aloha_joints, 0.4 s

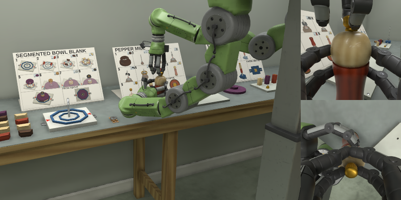R joints -27 48 39 19 49 -134 131, 617 76 191, 1 0 -100, 58 -82 0, 0, tips 18 -6 143, 18 4 141, -18 16 146, -18 -15 146. L joints 13 5 34 36 131 -100 14, 601 67 128, 38 -92 14, -93 -38 0, 49, tips 18 32 146, 18 -33 146, -18 -29 146, -18 29 146. Torso joints 708. Base. Camera -634 949 603, 78 -52 -34, -55 -83 2
[0.228, 0.096, 0.592, 0.620, 2.293, -1.751, 0.252, 0.39, 0.018, 0.032, 0.146, 0.018, -0.033, 0.146, -0.018, -0.029, 0.146, -0.018, 0.029, 0.146, -0.474, 0.838, 0.674, 0.336, 0.857, -2.332, 2.289, 0.00, 0.018, -0.006, 0.143, 0.018, 0.004, 0.141, -0.018, 0.016, 0.146, -0.018, -0.015, 0.146, 0.708, 0.000, 0.000, 0.000]

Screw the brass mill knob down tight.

[0.227, 0.097, 0.588, 0.617, 2.291, -1.752, 0.248, 0.27, 0.018, 0.005, 0.137, 0.019, 0.008, 0.128, -0.017, 0.006, 0.132, -0.017, -0.006, 0.132, -0.463, 0.839, 0.721, 0.260, 0.830, -2.283, 2.552, 0.08, 0.018, -0.013, 0.145, 0.018, 0.013, 0.145, -0.018, 0.011, 0.145, -0.018, -0.011, 0.145, 0.708, 0.000, 0.000, 0.000]
